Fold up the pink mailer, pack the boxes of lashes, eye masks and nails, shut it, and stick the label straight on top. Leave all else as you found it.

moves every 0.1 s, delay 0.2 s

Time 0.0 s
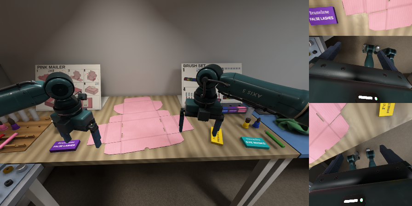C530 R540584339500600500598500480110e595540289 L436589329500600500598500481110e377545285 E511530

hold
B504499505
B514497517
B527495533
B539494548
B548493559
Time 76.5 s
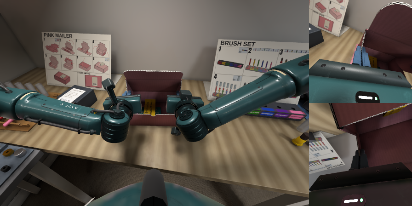C542 R525578351506525597400495507002e587525304 L473578349495526596600494507002e403545302 E500542

R503505498500501501500
hold
hold
R500500500500500500500
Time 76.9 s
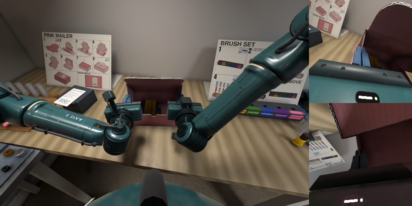C542 R526580350505517598400495506002e569513306 L473581348496518598600494506002e405549303 E500542

hold
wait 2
R500500500500500500500
L499501500
hold
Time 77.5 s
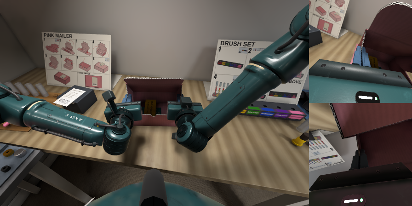C542 R525580350505517598400496506002e569512306 L473581348496518598600494506002e405549303 E500542

hold
hold
R500500500500500501514
hold
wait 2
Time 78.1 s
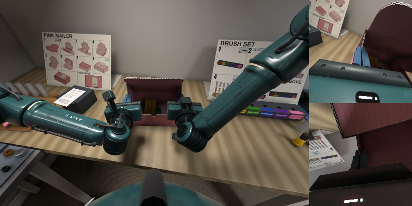C542 R526580350505517598400496506005e569512306 L473581348495518598600494506002e405549303 E500542

R501498490498501502500
R504494474495501502500e505492495
R506492471492500500500
R507494483487498499500
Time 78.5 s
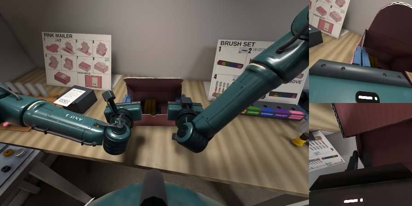C542 R526579348505519598400495506016e570512305 L473581348495519598600494506002e405549303 E500542

R508496493482498499500e536481479
R509495497481498498500e543488477
R510494499482497498500e544494476
R510493499482497499500e542500476
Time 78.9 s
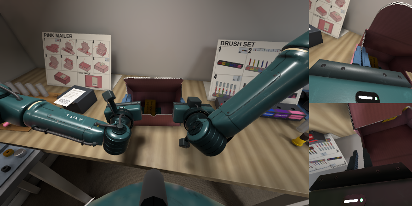C542 R529577339504537593400496506016e580505299 L473581348495518598600494506002e405549303 E500542

R509492499482497499500e538506478
R508492499482497498500e527502480
R507490500483495497500
R505489500486491494500
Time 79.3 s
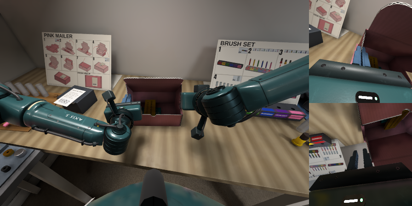C542 R533574339501561579400499502016e598504289 L473581348495518598600494506002e405549303 E500542

R505489500488488492500
R504488501489487492500
R503487501489487492500
R503487500489488491500
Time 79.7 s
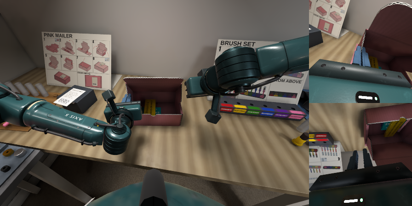C542 R536569338498578563401507489016e604502281 L473580348495518598600494506002e405549303 E500542

R502487500489487491500
R501487501489487491500
R500487502489487491500
R498487502490486493500
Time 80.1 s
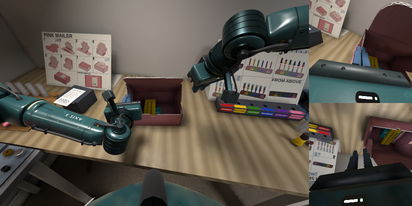C542 R537563338497587548406515468016e604499279 L473580348495518598600494506002e405549303 E500542

R496486503491485494500
R494486505492484495500
R492486505492484496500
R491486505492484496500
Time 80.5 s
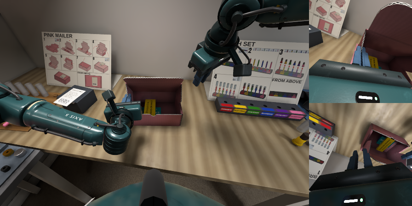C542 R536557339499594534418518446016e600498282 L473580348495518598600494506002e405549303 E500542

R490486505492483496540
R490486506492483496540e482496510
R490487505493484496540
R489489505493484496540
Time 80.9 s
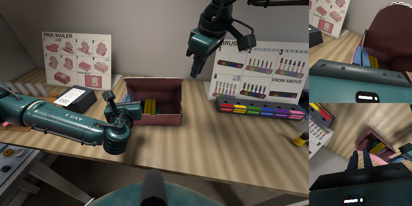C542 R532550341497598521435514425019e595498287 L473580348495518598600494506002e405549303 E500542

R483491508493483498536
R473494511496483501500
R465497513498483504500
R461500515498482506500
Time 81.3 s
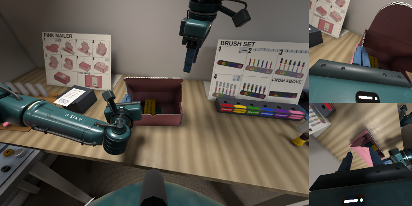C542 R526545344498600509457508410055e585498292 L473580348495518598600494506002e405549303 E500542

R459502515498482506500
R458503514498483506500
R462510509499485506500
R468523501500490504500
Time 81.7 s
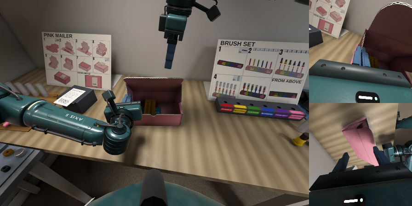C542 R510544350489599504483502401073e572502300 L473580348495518598600494506002e405549303 E500542

R479523496500495502500
R490512497500498501500
hold
R501500500
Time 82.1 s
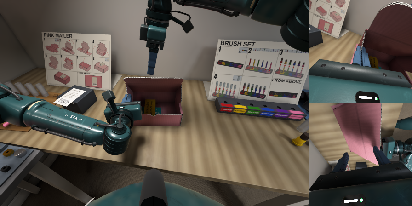C542 R496552351483599500499500400073e563508305 L473580348495518598600494506002e405549303 E500542

hold
hold
hold
hold
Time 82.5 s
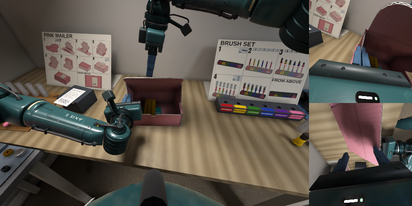C542 R496552351483598500499500400073e563508305 L473580348495518598600494506002e405549303 E500542

R500500501
hold
R500501501
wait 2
R499506497e502498499
R500513494
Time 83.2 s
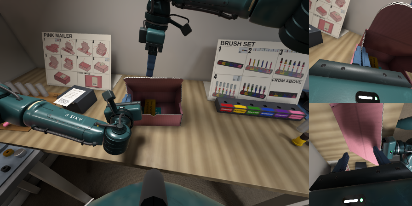C542 R496553352483598500499500400073e563509305 L473580348495518598600494506002e405549303 E500542

R500516492
R500518492
R500520494
R500522497
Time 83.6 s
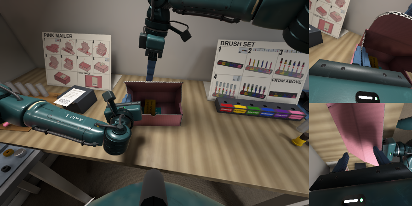C542 R495557349482598500499500400074e565509305 L473581348495518598600494506002e405549303 E500542

R500522501
R501520504
R501518506
R500517506 L500500500498500500514
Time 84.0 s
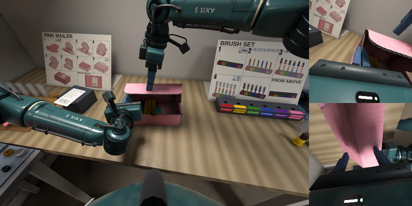C542 R495564347483598499499499400074e567511306 L473581348495518598600494506002e405549303 E500542

R500511505
R500505502
L500500500500500499500
L500499497
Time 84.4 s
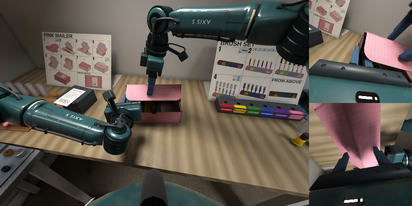C542 R495570349483598499499499400074e567514307 L473581348495519598600495506015e405549303 E500542

L498496482499500500500
L494493469497501501500e495498497
R500502501 L484494478491502501500e480489488
L476496495485502502500e466481479
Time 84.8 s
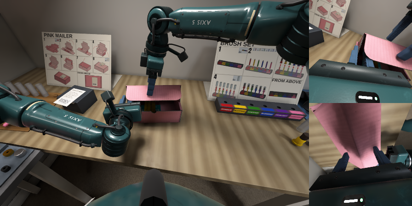C542 R495570349483598500499500400074e567514307 L472580344495520598600494506016e404549303 E500542

L471497505482503502500e459478471
Re500501500 L470497508482503502500e461478466
L472497509483503502500e467481467
L476498511482503501500e474483471
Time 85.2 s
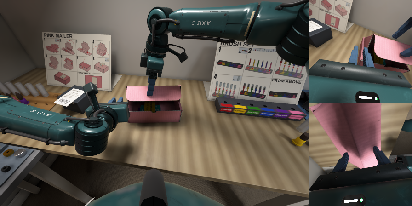C542 R495570349483598500499500400074e567514307 L463578340498539592600497504016e391542294 E500542

L483500515483503497500
L492502518484502494500
L497503521484502493500
L499504522483502492500
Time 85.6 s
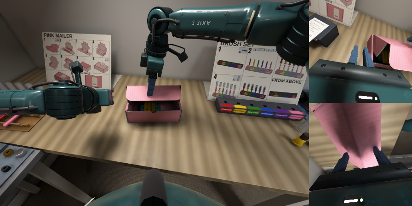C542 R495570349483598500499500400074e567514307 L453577345502561579600497499016e380535282 E500542

L500504523483502492500
L501503523484502492500
L501504522484502492500
L502505521485503492500
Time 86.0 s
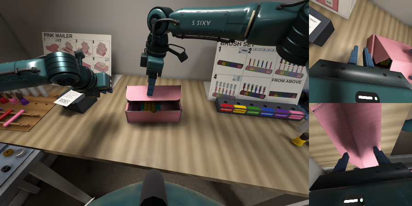C542 R495570349483598500499500400074e567514307 L452578354512578561599485498016e381533283 E500542

L504508521485504491500
L506511521486505490500e516505517
L508512521487505489500
L509514521487506489500
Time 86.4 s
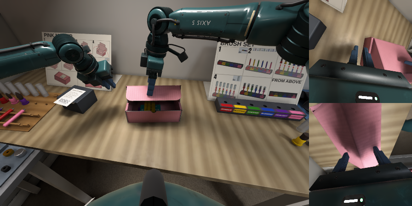C542 R495570349483598500499500400074e567514307 L453581364526588541596472499016e387534289 E500542

L509515520488506490500
L509514521488506490500
L510513520488505489500
L512514518488505489500
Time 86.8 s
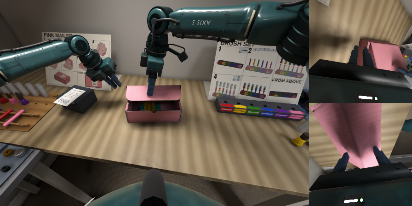C542 R495570349483598500499500400074e567514307 L457586373543588520590457498016e396539298 E500542

L520517514492504491500
L531520511495502492500
L539522506498500494500
L542522500500500494500
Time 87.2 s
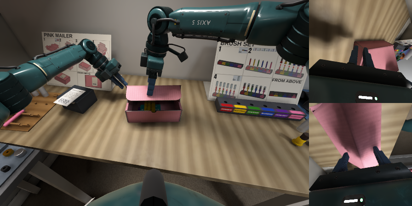C542 R495570349483598500499500400074e567514307 L463592381557582501582443499016e415546308 E500542

L529516491e497509498
L514508483
L504503485
L501502492
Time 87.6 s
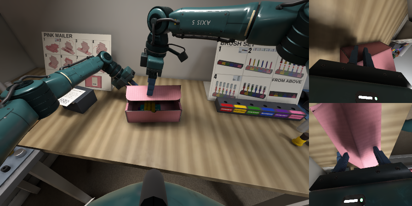C542 R495570349483598500499500400074e567514307 L479601380564577499577436500016e423552310 E500542

L500501497499500499500
hold
R500501502501499500500
R498503503501496500500 L495501497500497501500
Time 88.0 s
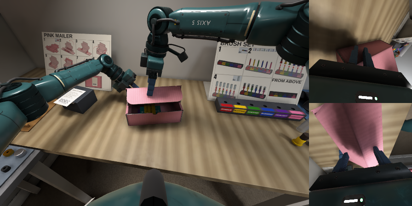C542 R495570349483598499499499400074e567514307 L480602377565576500576435500016e418553308 E500542

R497507504501493500500 L491500495500493501500
R497511504501494500500 L491501495499495500500
R499515503
R500518503
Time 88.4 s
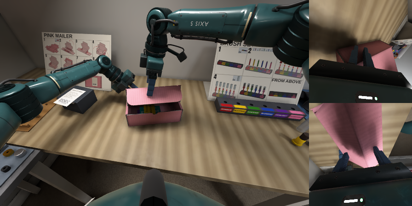C542 R495571349483598498505499400074e566516307 L479602376564577504576436504016e413553306 E500542

R500518503 L499501498
R500518504
R500517505
R500515506
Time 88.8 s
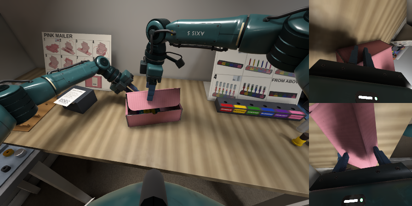C542 R494577350483599498507499400074e565519309 L478602376565576505576435506016e412553306 E500542

R500513507
R501513504505501500500e503499499
R501511500508502501500
R501512496510503501500
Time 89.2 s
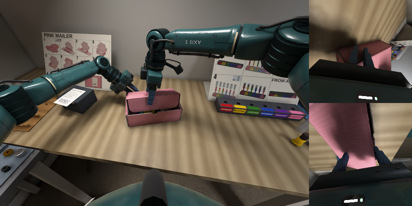C542 R494583351483598497508499400074e565522310 L478602376565576505576435506016e412553306 E500542

R501511494510503501500
R501508495506502500500
R501504497
hold
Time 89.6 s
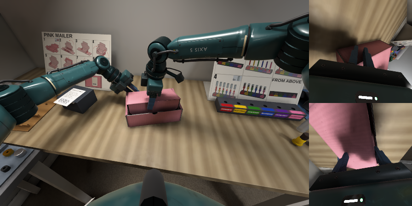C542 R494587349481597512505514401075e569519308 L478602376565576504576435506016e412553306 E500542

hold
hold
hold
hold
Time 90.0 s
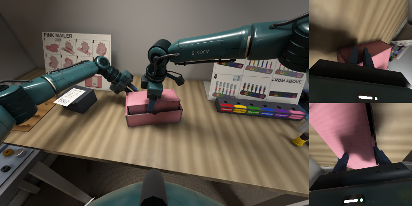C542 R495588349482597515505516401075e570518308 L478602375564576504576435506016e412553306 E500542

L500500501
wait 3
R501505498493499500521
R501508497488498499500 L497498501
R501512496487499499500 L483486503
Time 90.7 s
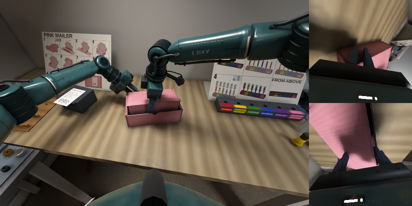C542 R495587349482597514505515401075e570518308 L478602376564576504576435506016e412553306 E500542

R500512496487499499500 L467474503
R500510497489498499500 L462470500502501501500
R499508498492498499500 L467474497504503502500e480484491
R499508498495499500500 L473480494508507504500
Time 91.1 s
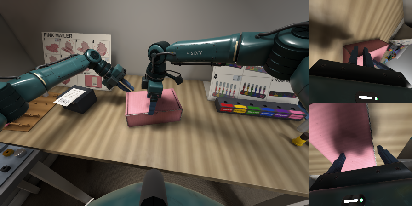C542 R495591347483598496508497400096e567523310 L468594376564576505576435505016e408550305 E500542

R499506498 L478485493511510506500
R500496499498500500500 L482488492512511506500
R503484501500500500500 L482488491513511506500
R512481505501500502500 L482489490513511506500
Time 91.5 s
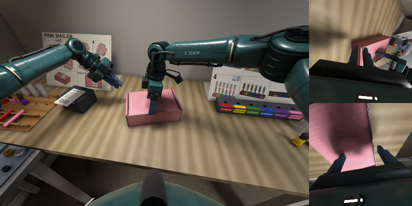C542 R495591348483598493508494401096e566525310 L457585374560580508580441488016e399545300 E500542

R521488508500500505514 L482489489513511506500
R527497510500500506500 L481492490513511507500
R528502510500500506500 L479493490513511506537
R528503510500500505500 L478494490512511506500
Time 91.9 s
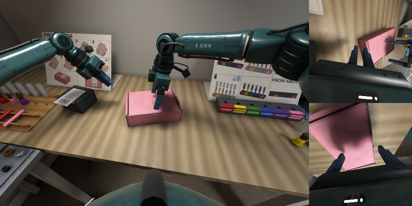C542 R502585350478597494508495400105e571523309 L449581369554583515581454463016e391543293 E500542

R528503510500500505500 L478496491512511506500e484497482
R528503510500500505500 L478498491513511506500e484497481
R528503510500500506500 L477499491513511506500
R528503510500500506500 L477498491513511506500
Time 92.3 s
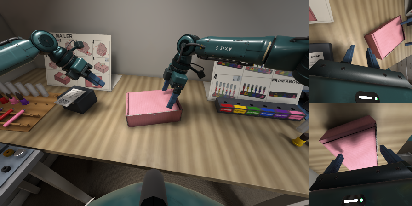C542 R514587354470595494509496400110e583527306 L439579364549584523576471442041e383542286 E500542

R526502509500501505500 L477498491513511506500
R515502505e509500495 L477499491512511507500
R505501502e502497498 L477499491513511507500
L478499492513511506500
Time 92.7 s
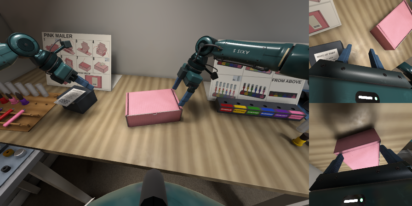C542 R526588358463593494508497400110e592531303 L429578360546583532567492426053e376542276 E500542

L477498491513511506500
L478498491512511506500
L478498491512511506500
R500500500 L477498491513511506500
